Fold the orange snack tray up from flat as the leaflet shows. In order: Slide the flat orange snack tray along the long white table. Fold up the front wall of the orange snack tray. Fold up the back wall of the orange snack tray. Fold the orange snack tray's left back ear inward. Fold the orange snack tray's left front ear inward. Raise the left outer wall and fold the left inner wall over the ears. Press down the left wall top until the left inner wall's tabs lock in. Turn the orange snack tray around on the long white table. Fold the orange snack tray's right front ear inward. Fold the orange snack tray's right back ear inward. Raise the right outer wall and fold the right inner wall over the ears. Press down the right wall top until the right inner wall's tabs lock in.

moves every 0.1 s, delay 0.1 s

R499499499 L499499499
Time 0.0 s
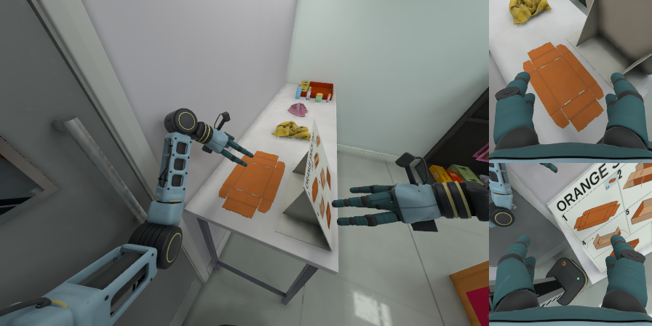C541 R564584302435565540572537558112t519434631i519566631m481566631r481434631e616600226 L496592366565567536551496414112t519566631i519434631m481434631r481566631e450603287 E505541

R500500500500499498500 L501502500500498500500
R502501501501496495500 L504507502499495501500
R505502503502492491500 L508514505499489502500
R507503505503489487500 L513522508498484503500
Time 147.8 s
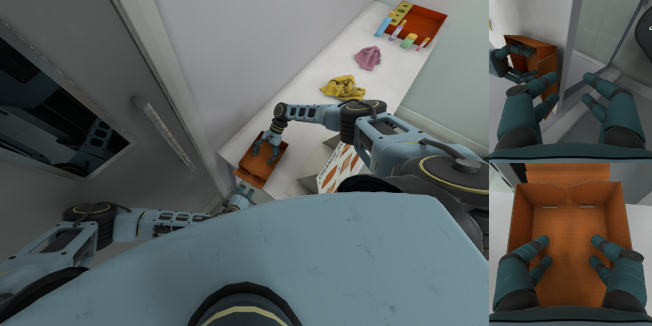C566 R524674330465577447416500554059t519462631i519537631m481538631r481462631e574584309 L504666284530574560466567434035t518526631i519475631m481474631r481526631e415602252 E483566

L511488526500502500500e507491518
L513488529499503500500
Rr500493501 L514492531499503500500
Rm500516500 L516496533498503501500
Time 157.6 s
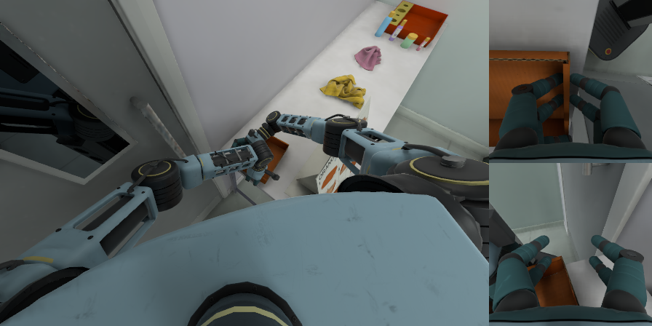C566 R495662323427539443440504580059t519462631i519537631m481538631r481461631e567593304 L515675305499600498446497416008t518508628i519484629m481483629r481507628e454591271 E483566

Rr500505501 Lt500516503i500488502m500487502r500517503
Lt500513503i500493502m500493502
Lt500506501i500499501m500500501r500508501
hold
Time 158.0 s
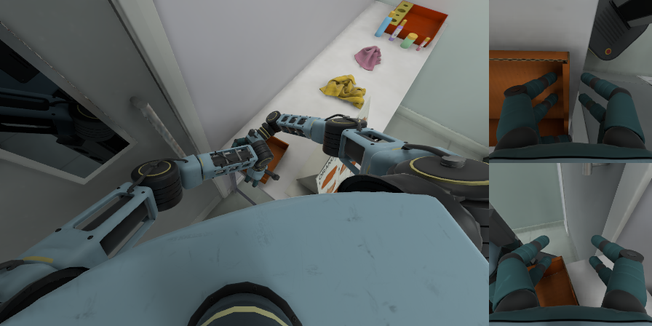C566 R495662323427539443440504580059t519462631i519537631m481538631r481461631e567593304 L515675305499600498446497416034t518524631i519473631m481473631r481523631e454591272 E483566

Lt500502500r500503500
Re500507494
R502511499r500506501 L500499501
L501498502
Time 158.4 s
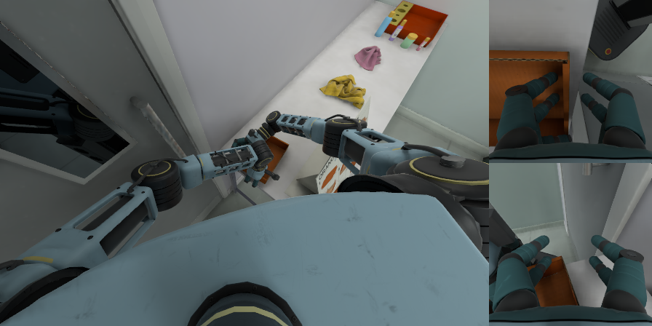C566 R495662323427539443440504580059t519462631i519537631m481538631r481461631e567594303 L515675305499600498446497416035t518525631i519474631m481475631r481525631e454591272 E483566

L502496503
L502493505
L503491506501500499500e499493505
Rr500506500 L503489506
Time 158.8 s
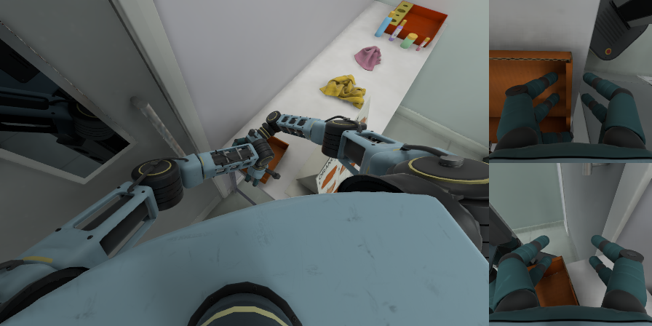C566 R495662323427538443440504580059t519462631i519537631m481538631r481461631e567594303 L515673306499600498446498416035t518525631i519474631m481475631r481525631e455590272 E483566

Rr500507500 L503489505502500499500
L502490504
R502512500 L501491504501500499500
hold
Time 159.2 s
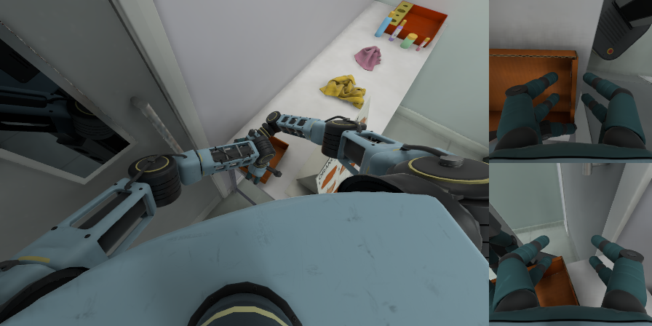C566 R495662323427538443440504580059t519462631i519537631m481538631r481462631e567594303 L516670307500600500445500416035t518525631i519474631m481475631r481525631e454588274 E483566

R502513500
hold
hold
Rr500508501
hold
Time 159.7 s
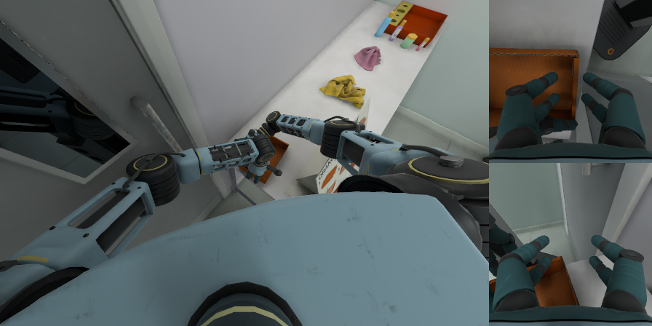C566 R495663323427538443440505580059t519462631i519537631m481538631r481461631e566594304 L516669308500600500446500416035t518525631i519474631m481475631r481525631e453588274 E483566

hold
hold
hold
Rr500509501 L500501503
L500501504
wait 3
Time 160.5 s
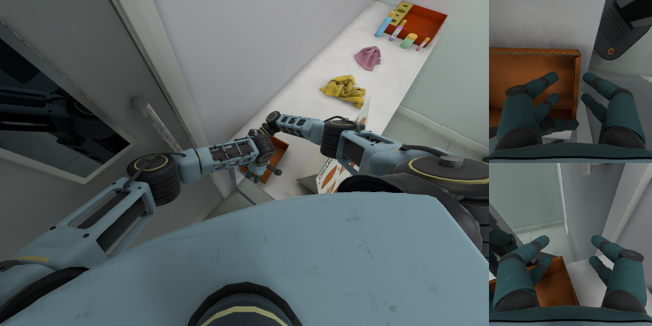C566 R495663323427538443440505580059t519462631i519537631m481538631r481461631e566594304 L516669308500600500446500416035t518525631i519474631m481475631r481525631e454588274 E483566

R502511500r500509500 L500500501t500502500i500498500m500498500r500502500
R502505500 L500494501502500499500t500514500i500486500m500486500r500514500
R503497500r500510500 L499486500504500497500t500517500i500483500m500482500r500517500
R504489502506499502500 L497478498507500495500
R505480507506499501500 L496474495510500494500m500491500
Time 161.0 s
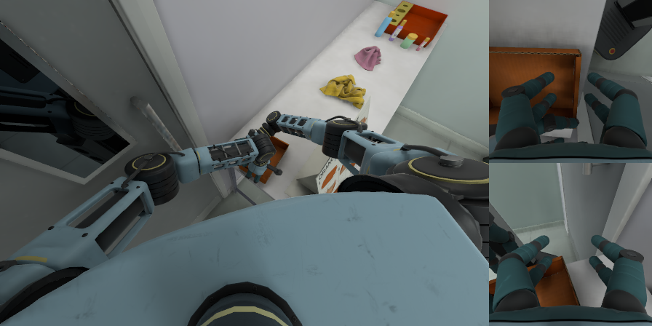C566 R496662323427539444440504580059t519462631i519537631m481538631r481465631e570594303 L517667308502600503445503416059t518538631i519463631m481463631r481537631e449587275 E483566

R508476513506500499500r500504500 L494475492511500493500i500496500r500504500
R512477517506500496500r500496500 L494479488511500493500
R512484517505500496500r500493500 L494486488509500494500
R509490514504500496500r500493500 L495492491507500495500
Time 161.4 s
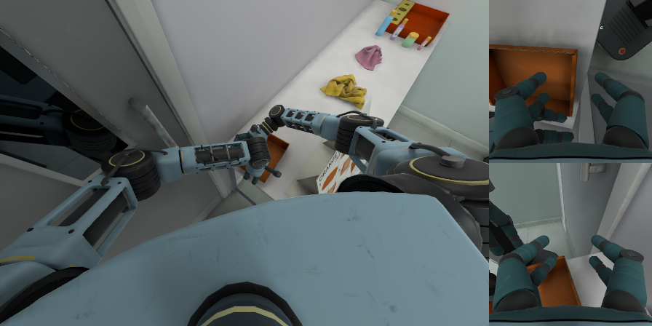C566 R498656326428544446440500580059t519462631i519537631m481538631r481469631e576589303 L515659305509599514446517417069t518542631i519457631m481457631r481542631e439586274 E483566

R506495509r500495500 L497496495
hold
hold
hold
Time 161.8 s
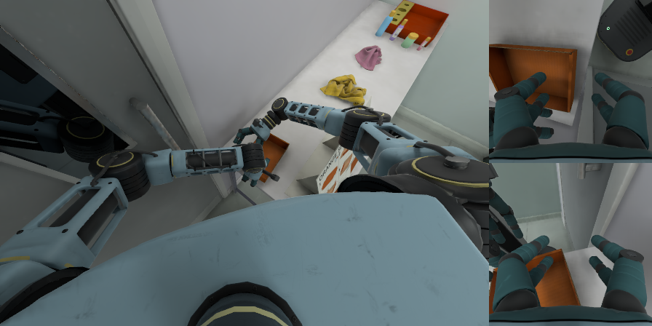C566 R501654330429547447440500580059t519462631i519537631m481538631r481463631e577588304 L515658304513597519447523418069t518542631i519457631m481457631r481543631e436586274 E483566

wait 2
L499500499
hold
L498500498
L498500497
hold
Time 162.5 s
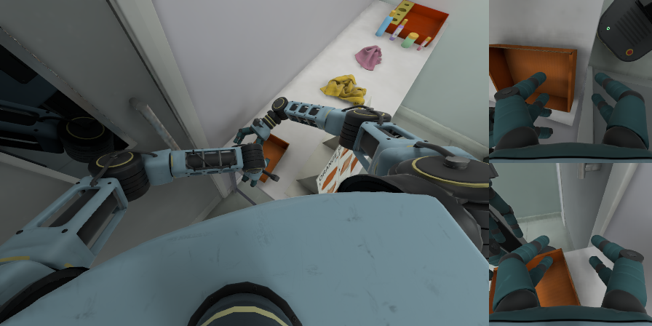C566 R501654330429547447440500580059t519462631i519537631m481538631r481463631e577588304 L514658304513597519447523418069t518542631i519457631m481457631r481543631e435586274 E483566

hold
hold
hold
L500499499e500505497
Le501521486
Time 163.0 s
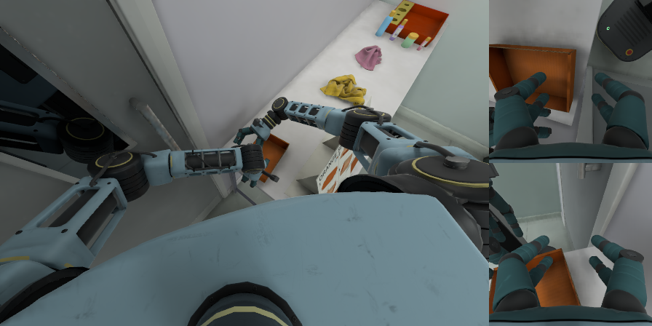C566 R501654330429547447440500580059t519462631i519537631m481538631r481463631e577588304 L514658303513597519447523418069t518542631i519457631m481457631r481543631e435586274 E483566

Le503535474
Le507544464
Le512545458
Le518543455
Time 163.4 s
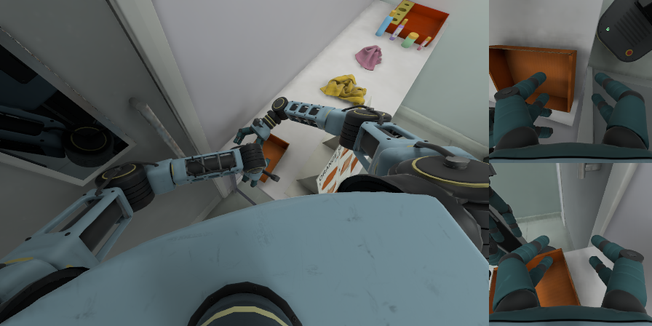C566 R501654330429548447440500580059t519462631i519537631m481538631r481463631e577588304 L515657303513597518447523418069t518542631i519457631m481457631r481543631e437598264 E483566

Le523539453
Le529534452
R502496502501499499500t500489500i500511500m500510500r500489500 L499500496502499501500t500511500i500490500m500490500r500510500e528526456
R506487507502497498500t500478500i500523500m500522500r500477500 L501497492505498502500t500520500i500480500m500479500r500521500e519518467
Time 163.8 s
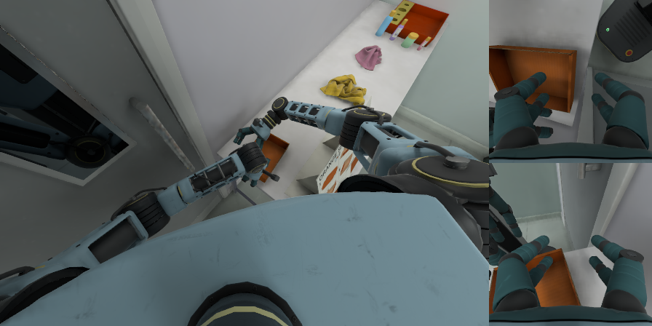C566 R501654330429548447440500580059t519462631i519537631m481538631r481463631e577587304 L515657303513597518447523418069t518543631i519457631m481457631r481543631e444609250 E483566

R512476515504495495500t500474500i500526500m500525500r500474500 L505491485510498503500t500518500i500481500
R520463524506493493500i500522499m500522499r500478499 L511483477515497503500t500512500
R526452530508491490500t500489499r500487498 L515478470519496503500
R530447531510490489500e508463516 L517475465522496503500
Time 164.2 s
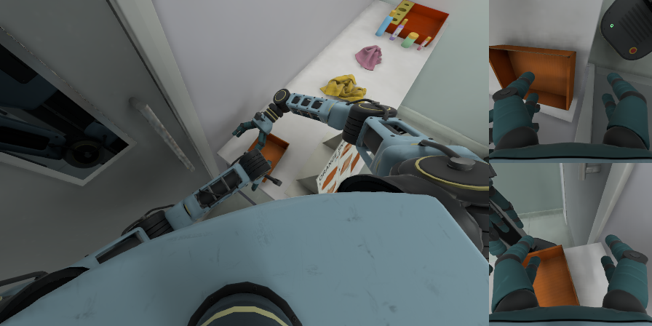C566 R505646335435554446436499577112t519436631i519564631m481563631r481437632e579581308 L516654299510595529448530420108t518563631i519438631m481437631r481563631e447613242 E483566

R532447528510489489500e508463514 L518473463523495504500
R530452524509490490500e506466511 L519473462524495504500
R526460518508492492500 L518474464523496504500
R520470512506494494500 L516477468520496503500
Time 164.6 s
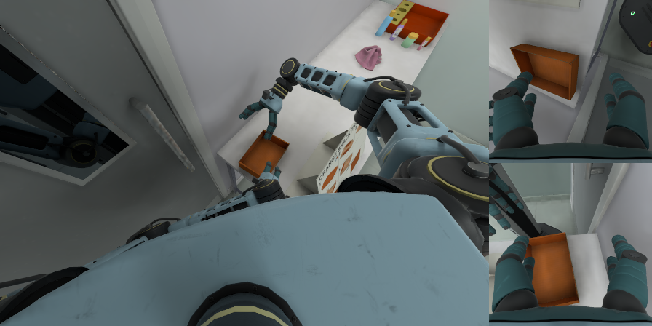C566 R515631345448566446428499569112t519432630i519567630m481567630r481433630e582570312 L522646288504585552450547427110t518563631i519437631m481436631r481564631e449614237 E483566

R512480507504496496500 L513481474516497502500
R506489503 L510486480512498502500
L506491487508498502500e509501492
Le506501493
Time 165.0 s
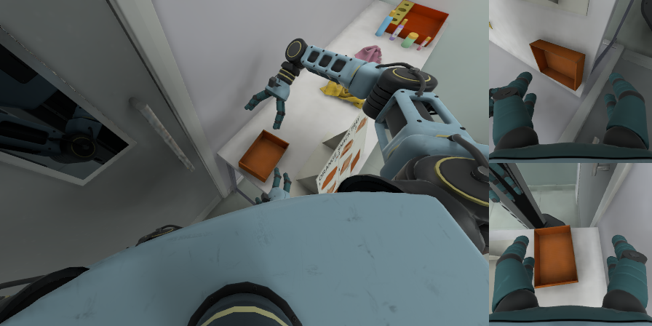C566 R520625347453571447425500566112t519432630i519567630m481567630r481433630e583567312 L526640281500575567451558435110t518563631i519437631m481436631r481564631e452615235 E483566

L501497496
L500499497501500500500
hold
L499500499
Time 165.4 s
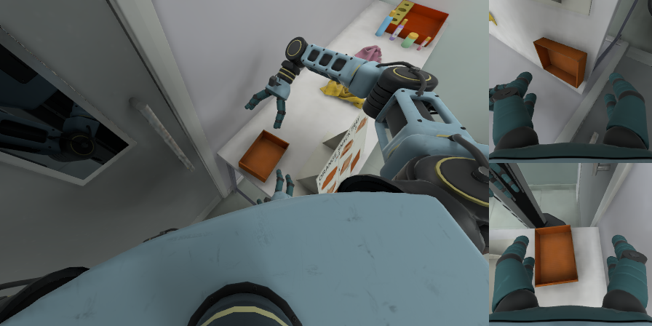C566 R520624348454571447424500566112t519432630i519567630m481567630r481433630e583567312 L527639280499573569451559436110t518563631i519437631m481436631r481564631e453615233 E483566

hold
hold
hold
hold
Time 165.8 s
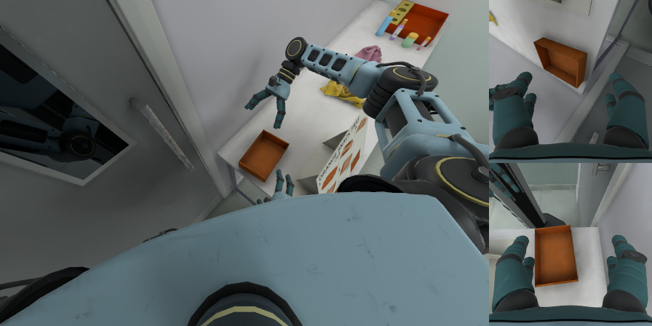C566 R520624347454571447424500566112t519432630i519567630m481567630r481433630e583567312 L527639280499573569451559436110t518563631i519437631m481436631r481564631e453615233 E483566

hold
hold
hold
hold
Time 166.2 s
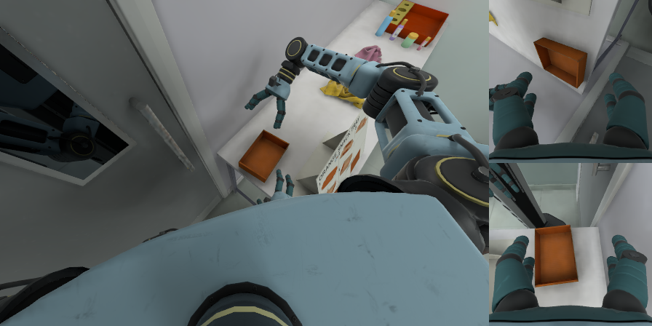C566 R520624347454571447425500566112t519432630i519567630m481567630r481433630e583567312 L527639280499573569451559436110t518563631i519437631m481436631r481564631e453615233 E483566

done
